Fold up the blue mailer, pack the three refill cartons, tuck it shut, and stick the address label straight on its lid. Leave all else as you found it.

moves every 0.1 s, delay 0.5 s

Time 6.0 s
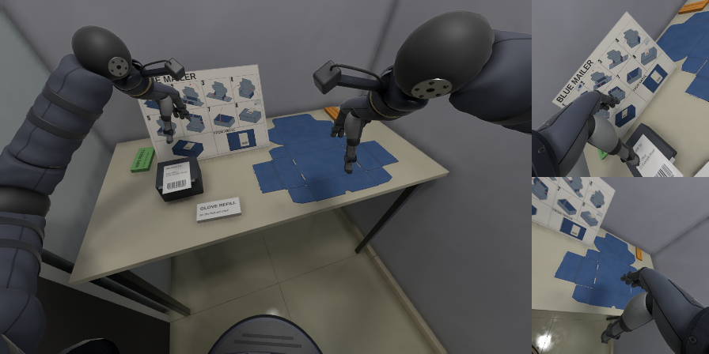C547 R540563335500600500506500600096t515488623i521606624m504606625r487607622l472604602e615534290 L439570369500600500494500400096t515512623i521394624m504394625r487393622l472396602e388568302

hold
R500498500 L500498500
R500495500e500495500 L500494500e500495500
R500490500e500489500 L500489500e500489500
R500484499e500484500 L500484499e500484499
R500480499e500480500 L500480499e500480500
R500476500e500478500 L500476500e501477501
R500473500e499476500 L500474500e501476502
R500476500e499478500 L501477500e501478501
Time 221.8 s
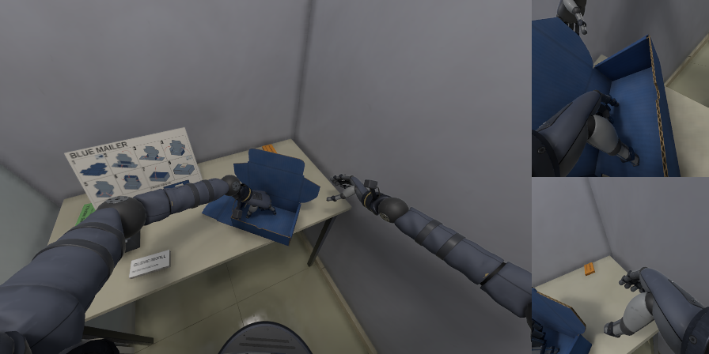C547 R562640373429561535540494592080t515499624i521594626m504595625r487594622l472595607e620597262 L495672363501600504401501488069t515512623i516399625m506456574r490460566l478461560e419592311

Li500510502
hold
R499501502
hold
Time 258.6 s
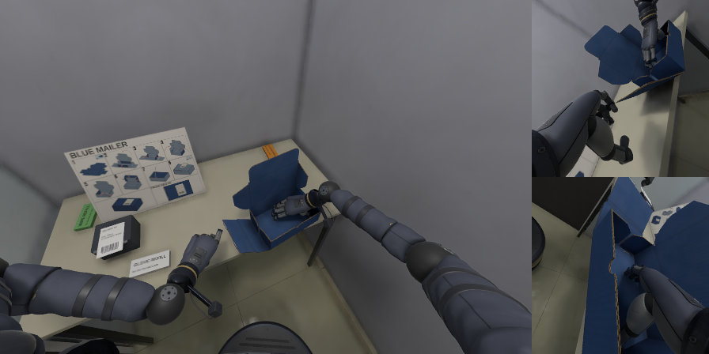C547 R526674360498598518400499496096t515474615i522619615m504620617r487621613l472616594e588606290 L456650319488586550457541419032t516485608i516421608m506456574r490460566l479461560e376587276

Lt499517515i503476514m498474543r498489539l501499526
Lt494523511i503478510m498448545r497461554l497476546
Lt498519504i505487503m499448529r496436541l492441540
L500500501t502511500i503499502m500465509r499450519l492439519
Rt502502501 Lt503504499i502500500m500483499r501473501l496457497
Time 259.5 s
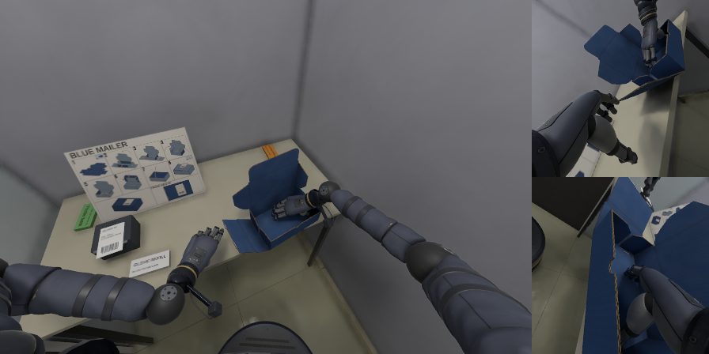C547 R526674360498598518400498496096t515474615i521619616m504620617r487621613l472616594e588606290 L455650319488586550457541420094t513510623i520395624m504407626r487414624l474424610e376587276

L500501501t500497501i500507502m500503500r500503499l500504502
L500506502501501501500t500489501i500515501m500511500r500512500l500510505
L500513503503502501500t500489501i500511500m500512500r500512500l500510505
L503519504503502501500t500488501i500506499m500512500r500512500l500505502
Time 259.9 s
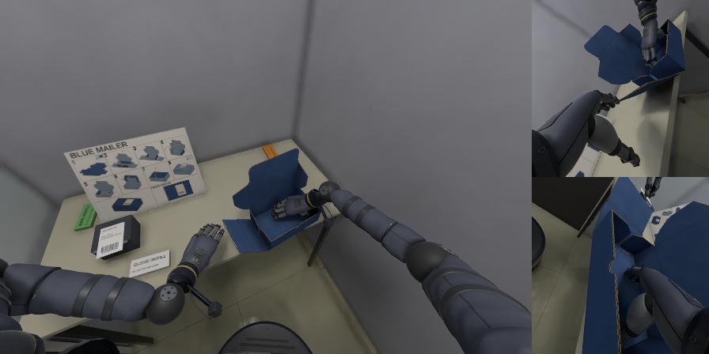C547 R526674360498598518400499496096t515474615i521620616m504620617r487621613l472616594e588606290 L455650319488586550457541420096t515512623i521395624m504394625r488394622l472399604e376587276

L506522506503502502500t500498500i500495499m500501500r500505500l501500500e512513508
L512515510t500492501i500501501m500502500r500504500l500501500
L517504513502501500500t500499500i501500500r500502500l500501500
Rt501501501 L518494512t500495500i500504500m500503500
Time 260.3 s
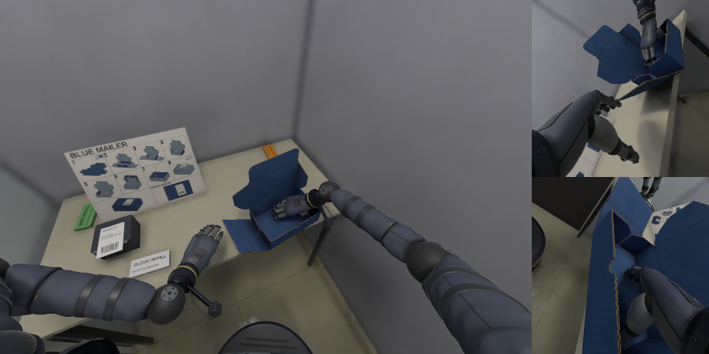C547 R526674360498598518400499496096t515474615i521619616m504620617r487621613l472616594e588606290 L455652320488585551456541420087t515505625i521406627m504401625r488401622l472405607e376587276

L517487511501501501500t500492500i500505500m500503500
L517483511502501501500t500487500i500507500m500504500
L517483512502501501500t500488500i500508500m500505500
L519486513503502501500t500506500i500499500m500501500l500502501e511501514
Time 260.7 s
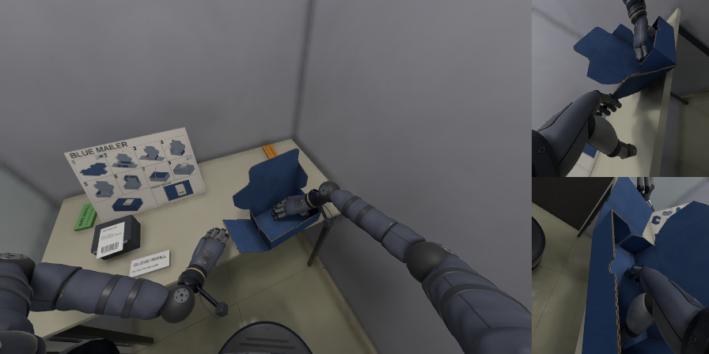C547 R526674360498598518400499496096t515474615i521619616m504620617r487621613l472616594e588606290 L459659323487583555453544423076t515497625i521407626m504407625r488409622l473409608e380592279

L519490514505504501500m500499500e512501514
Rm500497501 L519493515507506501500t500510499
L520495515508507502500m500498500l500499500
Ri500500499 L520498516508507501500l500498499
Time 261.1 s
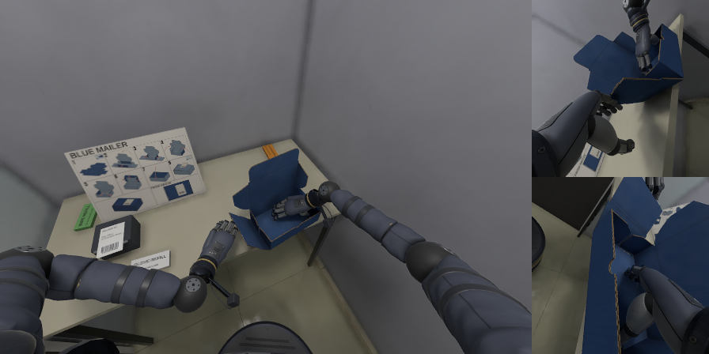C547 R526674360498598518400499496096t515474615i521619616m504620617r487621613l472616594e588606290 L467653328487581557452545425060t515487625i521414626m504411625r488410622l472409608e385594283

Rt502502501 L520501517508507500500i500499499
L519505516509507500500
L519507516509507501500e515506510
Ri500500501m501498501 L518509515508506501500e516506510
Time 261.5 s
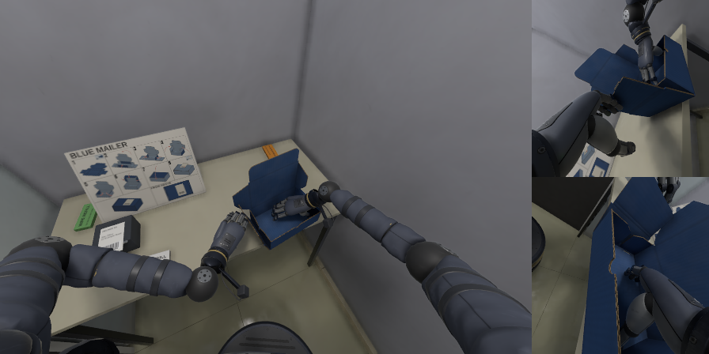C547 R526674360498598518400499496096t515474615i521619616m504620617r487621613l472616594e588606290 L475649334490576565446550433068t515495625i521412626m504412625r488410622l472411609e390595289

L517510514506505501500i501497500e516507508
L515511513504503502500e515506506
L512510511503502503500i502495500
L510509510502501503500
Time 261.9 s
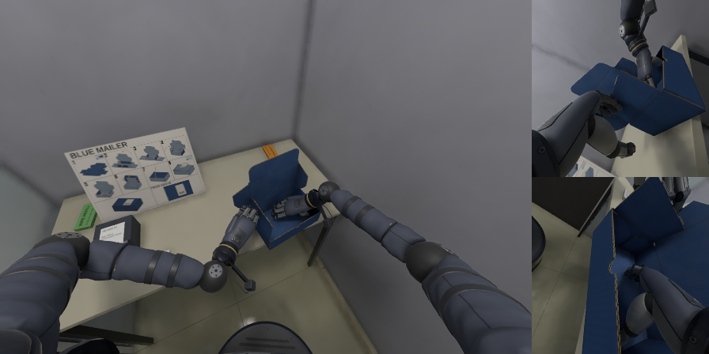C547 R526674360498598518400499496096t515474615i521619615m504620617r487621613l472616594e588606290 L484649341497566575439558446069t515495624i520412625m504411625r488410622l473412610e395598292

Rt501503500 L509510510501501503500
L508508508501501503500
L506506506
Rm501497502 L503503504500500501500
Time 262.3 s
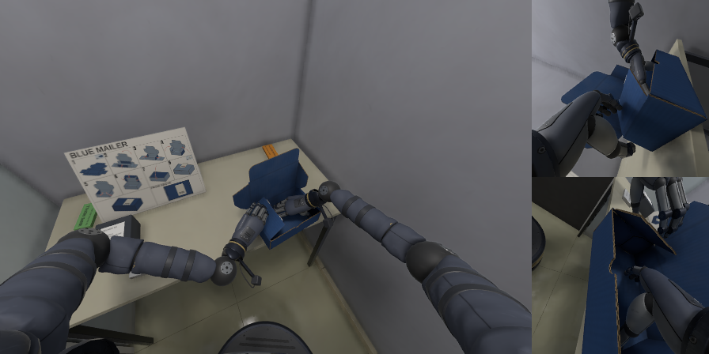C547 R526674360498598518400499496096t515474615i521620616m504620617r487621613l472616594e588606290 L491652347500559581435561455069t515495624i520411625m504411625r488410622l473412610e402600296

L501501502i501500501
Rt502500500i501498501 Li501501501
hold
Rt502499501
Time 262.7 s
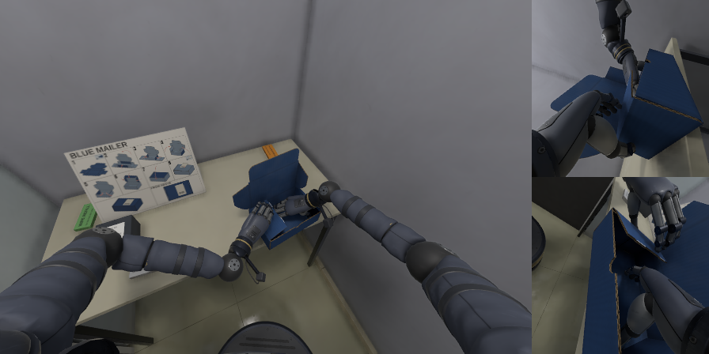C547 R526674360498598518400499496096t515476615i521620615m504621616r487621613l472616594e588606290 L494656350499557582431559458070t515495624i521409625m504411625r488410622l473412610e407602298

Rt502499500 L500502501i500502500m500504500r500504500l499501500
Rt502499500m502496501 L499504501498500503500i499503500m500505500r500505500l499502500
L499507501497500505500m500505500r500505500l499501499
L498507500496500507500t500499500i500504500m500505500r500505500l499498499
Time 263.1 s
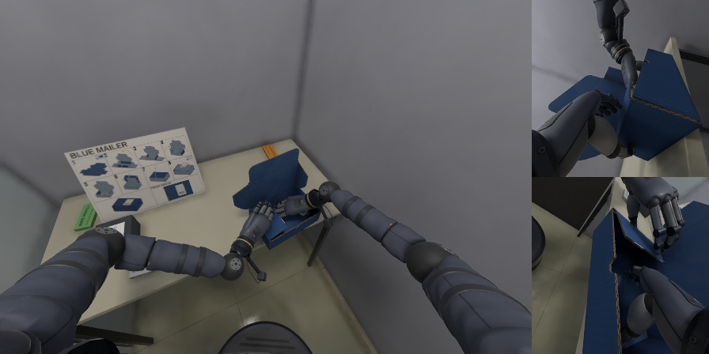C547 R526674360498598518400499496096t515476615i521620615m504621617r487621613l472616594e588606290 L495656351499557582431559458071t515496624i522410626m504411625r488410622l473412610e408603298

Ri500499500 L497507499495500507500i500499500m500505500r500505500l499497498
Rt501500500m501498501 L497507500495500507500m500505500r500505500l499497498
L498507500495500508500m500505500r500505500l499492498
L499505500495500508500m500505500r500505500e504494508
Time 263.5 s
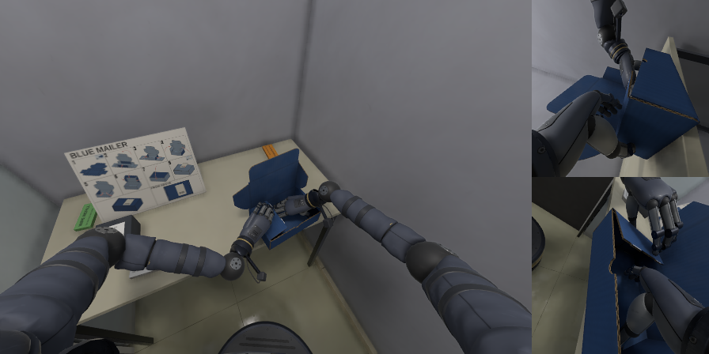C547 R526674360498598518400499496096t515474615i521619616m504620617r487621613l472616594e588606290 L495657351497558581430557457069t515496624i521410626m504414625r488414622l473417611e408603298

L500504501496500507500i500501500m500502500r500505500
Ri499499501 L500504501496500507500t500490500i500504500m500502499r500498500
L499504500495500507500
L499504500495500507500t500492500
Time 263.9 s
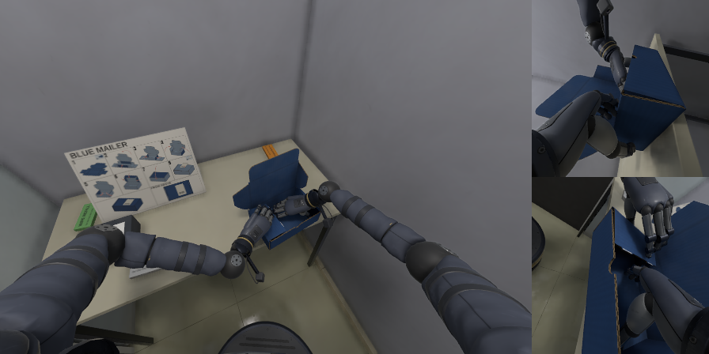C547 R526674360498598518400499496096t515474615i521619616m504619617r487621613l472616594e588606290 L494660350491563577424546454066t515495624i521408625m504420626r488420622l473418611e408602299

L499504500495500507500t500494500i500505500m501505500r499500500
Rm501499501 L498504500495500508500i500505500r500503500
L498504500494500509500
L497504500494499509500m500504499
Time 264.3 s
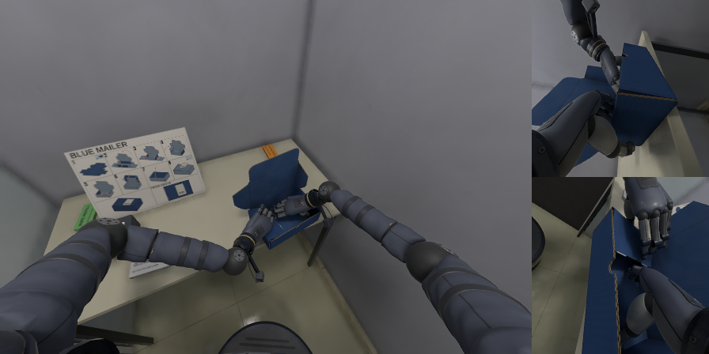C547 R526674360498598518400499496096t515474615i521619616m504619617r487621613l472616594e588606290 L493661350484566574420535452060t515490624i521409625m504422625r488423622l472410609e409599302

Ri500499500 L496505499494499509500
L496504499494500510500
L497503500494500510500
Ri501500500 L498502500495500507500t500496499i500504500m500507499r500503500
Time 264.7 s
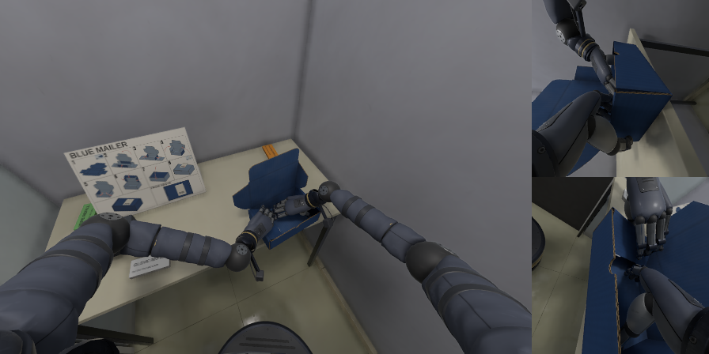C547 R526674360498598518400499496096t515474615i521619616m504620617r487621613l472616594e588606290 L492663350476569569416522450050t515483624i521413625m504423626r487422622l472410609e411597304

L499501501
Rt501501501 Li500504500r500503500e501497502
Ri500500501 Lt500497500i500504500m500507500r500503500
hold
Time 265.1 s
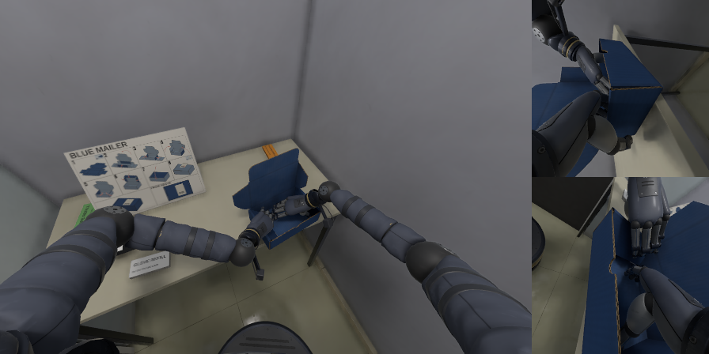C547 R526674360498598518400499496096t515474615i521619616m504620617r487621613l472616594e588606290 L491664349466570563415505448049t515482624i521414625m504423625r488423622l472410609e413595307

Rm501499501 Lt500498500i500503500r500502500
Lt500496500i500504500m501507499r500503500
Ri500499500 Lt500495499i500505499m501508498
Lt500494499i500505499
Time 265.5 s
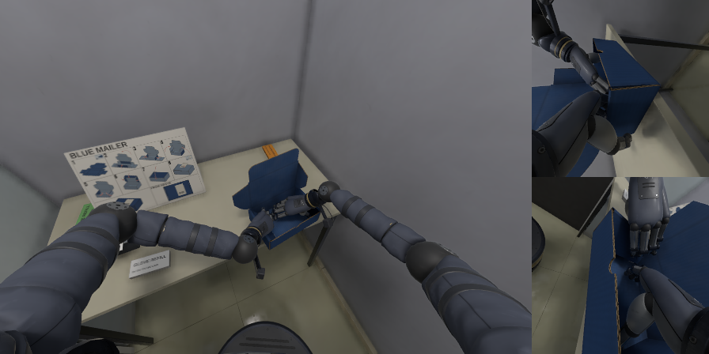C547 R526674360498598518400499496096t515474615i521619615m504620617r487621613l472616594e588606290 L490665348463571560414499448042t515479623i521417625m504426625r488426622l472410609e415594308

Rt502501500 L499500501t500493499i500506500m500509498r500502500
L499498501t500493499i500505500r500502500
L499497501t500494499i500506500m500509498r500503500
L499497501t501493498i500506499m500509498r500503500
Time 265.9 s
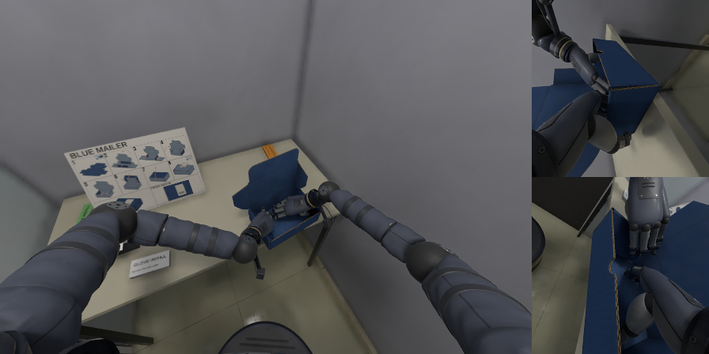C547 R526674360498598518400499496096t515474615i521620616m504620617r487621613l472616594e588606290 L490665348463571560414499448036t516475623i521421625m504428626r488430622l472410609e415593309

Rt501500500 L499497501t500492498i500507499m500509498r500503500
Ri500498500m500498501 Lt500491498i500506499m500509498r500503500l501501500
Lt500490497i500506499m500510497r500503500
Lt500489497i500506499m500510497r500503500
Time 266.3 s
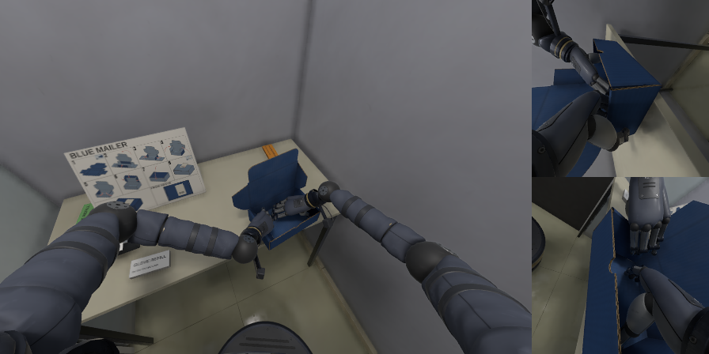C547 R526674360498598518400499496096t515475615i521620616m505621617r487621613l472616594e588606290 L490664348463571560414499448024t516468622i521426625m504432626r488432622l472410609e415593309

Lt500488496i500506499m500511497l500501500
Ri500500501 Lt500486495i500506499r500502500l500502501
Rt501499500m500497501 Lt500484494i500507498m501511496r500502500
L500499501501500499500t500483494m501512496
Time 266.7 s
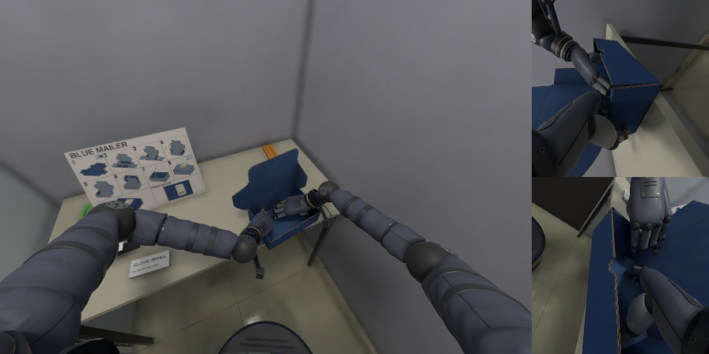C547 R526674360498598518400499496096t515475615i521619615m505621617r487621613l472616594e588606290 L490664348463571560414499448017t516465622i521431624m504436626r488436622l472411609e414593309

L500499501502500497500t500482493i499508498l500499500
L500499500503499495500t500481492i499508498m501513495r500501500
L500498499504499494500t500479491i499509498m501514494
L500498499503500494500t501478491i500509498r500504499
L500499500502500496500t501477491m500515494r500505498
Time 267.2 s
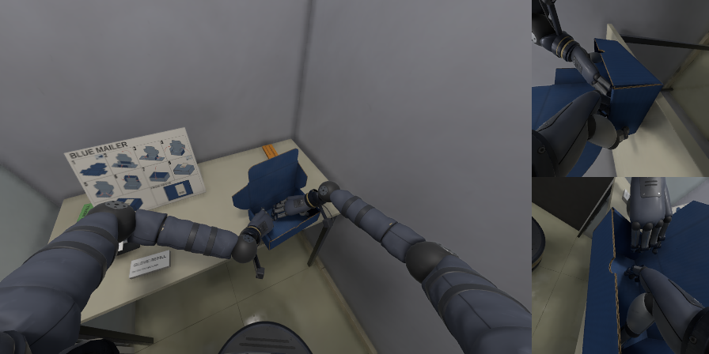C547 R526674360498598518400499496096t515474615i521619616m504621617r487621613l472616594e588606290 L490664348463571560414500448015t517465622i521432625m503437626r488439622l472412610e414593309

Ri500501500 L500499500502500498500t502476490i500509498m500516494
Lt502474489i500510497m500517493
hold
Lt502472487i499511497m500517492
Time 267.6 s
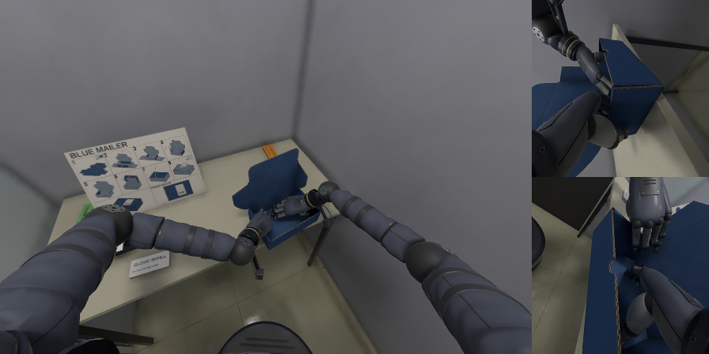C547 R526674360498598518400498496096t515474615i521619616m504620617r487621613l472616594e588606290 L490663348467570563415507448015t516465622i521434624m505437627r488439622l472412610e412595307

L500499501
Ri501500499 Lt503471486i499512497m501518492r501505498
Lt502480492i500508498m501512495r500504499
L503499500t500495498i500502499m500503499r500501500l500499500
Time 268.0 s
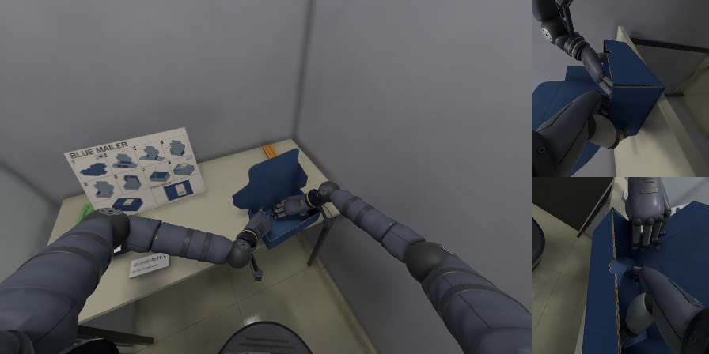C547 R526674360498598518400498496096t515474615i521619616m504620617r487621613l472616594e588606290 L490663348470570565415512449014t516464623i521434625m504437627r487440622l472412610e411595306

L505499500t500501500i500499500m499499500r500499500
Rt502500500 L506499500500499500500t500502500i500497500m499497500r500497500l500498499
Ri501501500 L505501501499499501500t500502500i500496500m500496500r500495500l500497499
Rt502501500 L504506501498500503500t499502499i500495500m500494499r500492500l500495498
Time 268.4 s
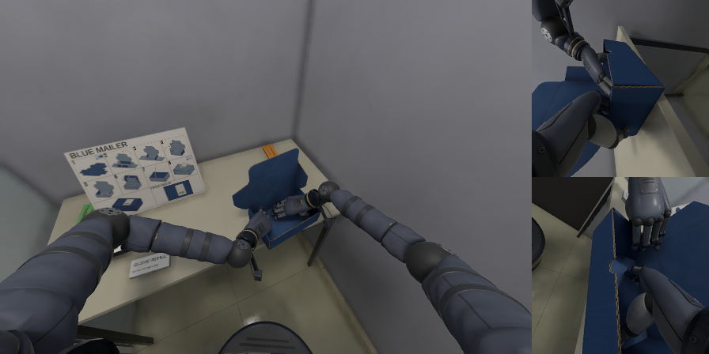C547 R526674360498598518400498496096t515474615i521619616m504620617r487621613l472616594e588606290 L490663348470570565415511449014t516464623i521435625m505437627r488440622l472412610e411595306

L504509501497500504500t499505500i500493500m500493498r500492500e509499505
L503510501497500504500t500505500i500493500m500495498l500499499e509499505
L501509502497500504500t500505501i501495500m500498499l500501501
Ri500500501 L500508501498500503500t501504500i501497500m500501499l500504502
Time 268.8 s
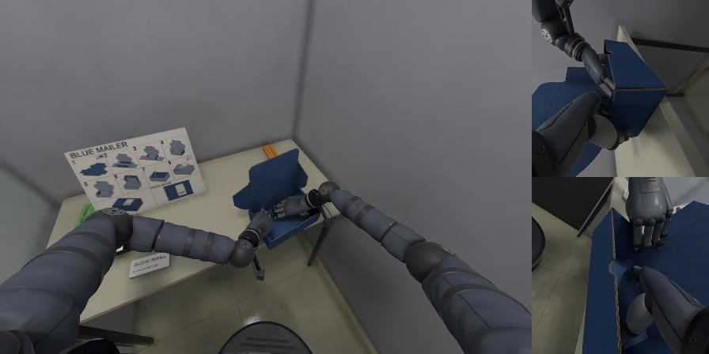C547 R526674360498598518400499496096t515474615i521619615m504620617r487621613l472616594e588606290 L492663349470570565415511448022t516470624i521432625m504435628r488438622l472411609e412596306

L500506501499500502500t501495499i500503500m500503499r500503500l501514501
Ri500499501 Lt501487498i500508500m500504499l501521501
Lt502479495i499512499m501506499
Rt502500500i500499500 Lt502479494i500512498m501506498
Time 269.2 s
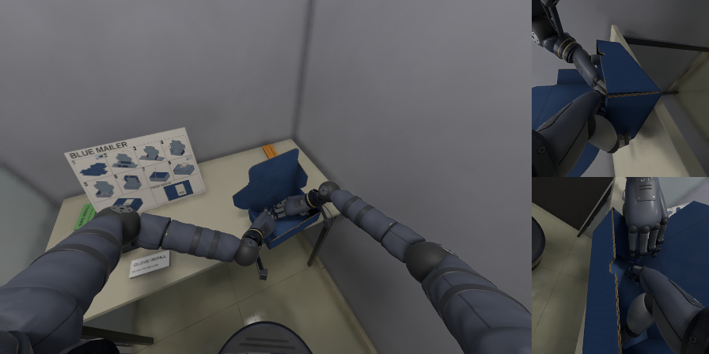C547 R526674360498598518400499496096t515474615i522620615m504620617r487621613l472616594e588606290 L493666349466570562415505448036t515476624i521423625m504428626r487429622l472407608e416596308

L501500501t502483496i500508499m500505499l500504500
Rm501499501 Lt502489498i500503500r500502500l500503500
Lt502484495i500505499m500504499
L502500501t504472489i500512497m500507498
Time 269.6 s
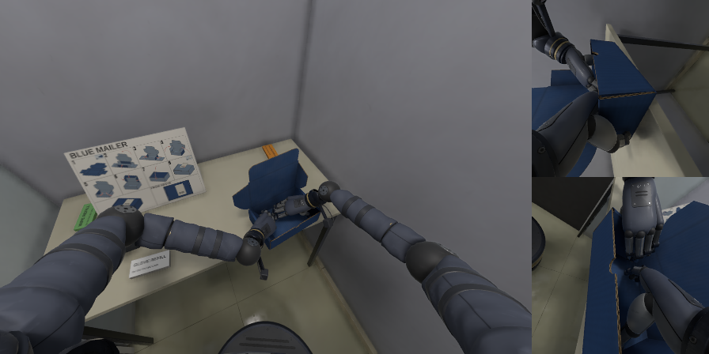C547 R526674360498598518400499496096t515474615i521620616m504620617r487621613l472616594e588606290 L493668349464570561415502448031t515474624i521425625m504431625r487432622l473425609e418596308

Ri499499499 L501500501t505467485i500515495m500508497
L500500501t505466485i499517495m500510497r500502500l500502500
Ri500499500 L500499500m501511497r500503500l500503500
Rm502500501 L500499500
Rt502500501i500501501 L500498500t505468484i500515495m501511496r500503500l500504500
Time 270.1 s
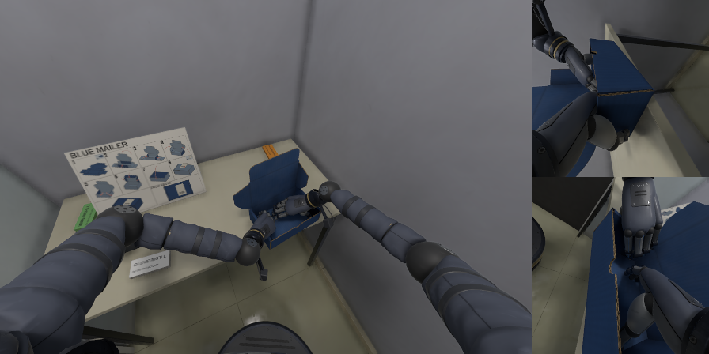C547 R526674360498598518400499496096t515474615i521620616m504619617r487621613l472616594e588606290 L492668349464570561415502448022t515469623i521431625m504434624r487433622l473431609e417596308

L500497500i500514495m500511496r500503500
Rm502500501 L500497500m500511496l500503500
L500496500t504469485i499513496r500502500l500502500
L500495500t504469484m500511496r500502500l500502500
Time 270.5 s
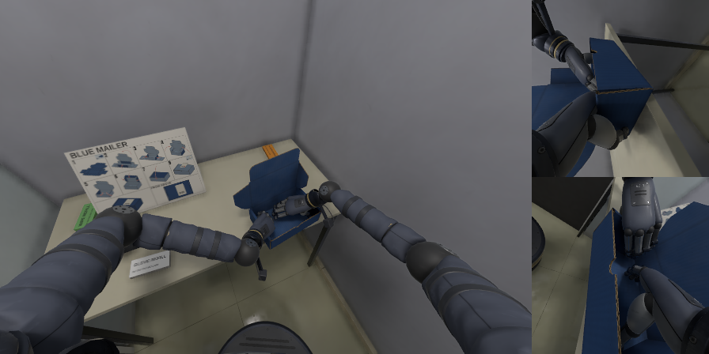C547 R526674360498598518400498496096t515474615i521619615m503619617r487621613l472616594e588606290 L491668349464570561415502447014t515465623i521435624m504437624r487435622l473433609e417596308

Rt501501500i501500500m501501500 L500495500r500502500l500502500
Rt500501500 L500496499t503469484i500511496m500511496r500503499l500503500
Ri501499500 L500496499r501507497
Lm501511495
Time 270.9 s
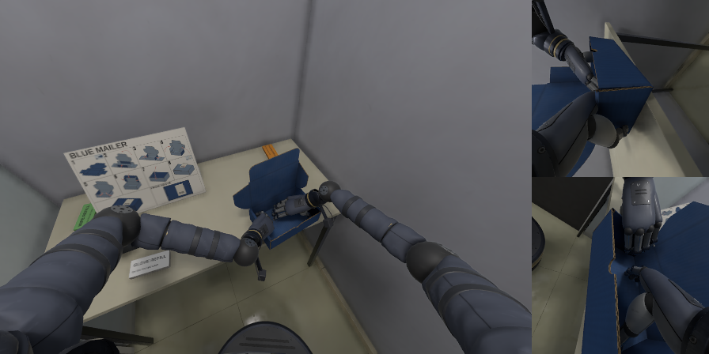C547 R526673360498598518400498496096t515473615i521620616m504619617r487621613l472616594e588606290 L491668348463571560415501447007t516462622i521439623m504440624r487439622l472437609e416596307

L500497500t503468483l501503499
Lm501511495r500505498
hold
hold
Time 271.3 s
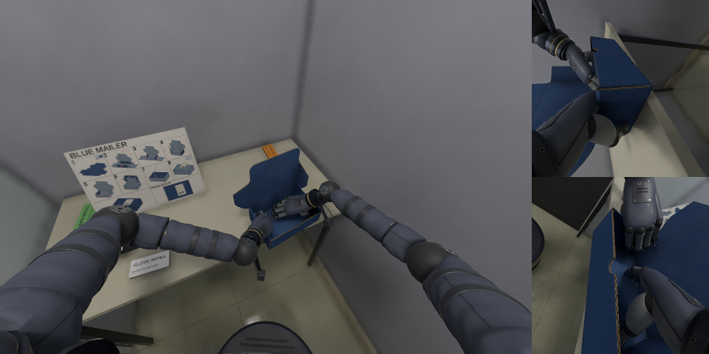C547 R526673360497598518400498496096t516474615i521620616m504620617r487621613l472616594e588606290 L490667348463571560415501447004t517460622i521442623m504441624r487440622l472439609e415595307

Ri500498501 L500501501t502471485i499508497m500509497l500501500
L500503501501501500500t500478490i499504499m500506498r501504499
Rm500500501 L499506501t499484493i499501500m500505498r501503499
Rt500501500 L499509502500500500500t498488495i500499500m500504498l501501500
L499511501t498490497i500498501m500503499r500502499
Rm501499501 L499513501500500501500t499492498i500497501
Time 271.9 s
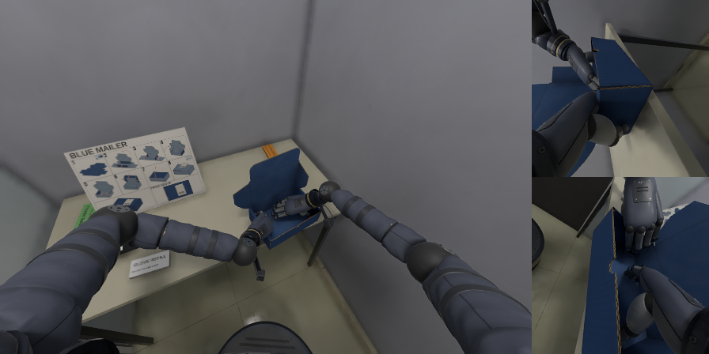C547 R526673360497598518400498496096t516474615i521620615m505620616r487621613l472616594e588606290 L490667348463571560415501447004t517461623i522442623m504442624r487441622l473441609e415595307

L498515501t500493498i499500500m500503499r500501500e504504500
Rt502500500m502499501 L497517501t502493498i500501500m500501500
L497518501t503493498i500501500l499500500
Rm502499500 L496519500
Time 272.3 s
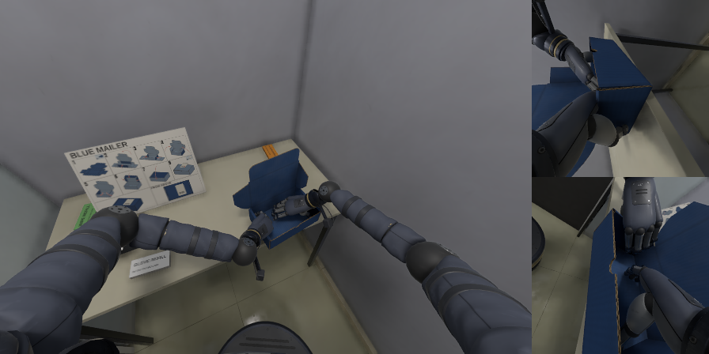C547 R526674360498598518400499496096t515474615i521619616m503620617r487621613l472616594e588606290 L490668349464571560415501448005t515461623i521441624m504442625r488441622l472441609e415596308

Rt502500500m503498500 L496520500t504493498i500499500r500501500
L496521501
L495521500
Rt503500500 Lr500501500
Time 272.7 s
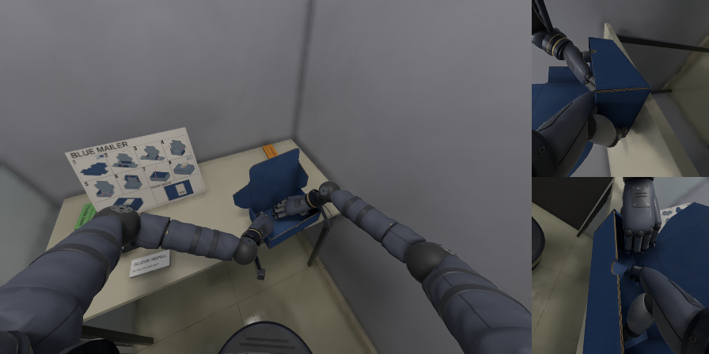C547 R526674361498598518400499496096t514475615i521619616m503621617r487621613l472616594e588606291 L491669349464572560415501448008t512464624i520440624m504443624r488442622l473442609e416596309

Lt504492498
hold
Rt502500501m501498501 L494519500
L494515500
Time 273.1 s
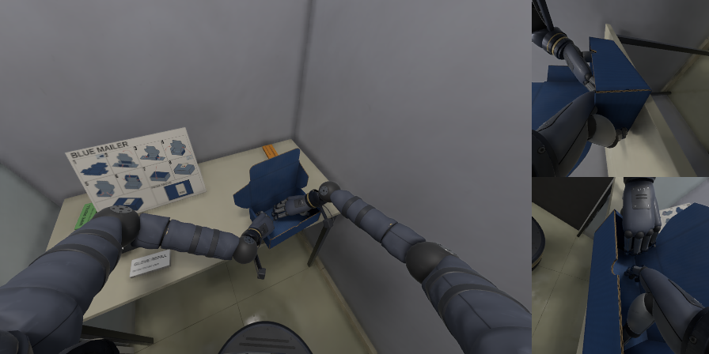C547 R526674361498598518400499496096t514474615i521619616m504620617r487621613l472616594e588606291 L491670350466574559415502448009t512465624i521439624m504443625r488443622l472442609e416596309

Ri501500500 L494511501
R501504501t502500500 L495508501t504493499
R501502500m500498501 L496505501
R501497501498500499500t502501500
R499492502496500499500 L497506500
R496488505494500500500t500501500m499500500 Lt501495498r500502499
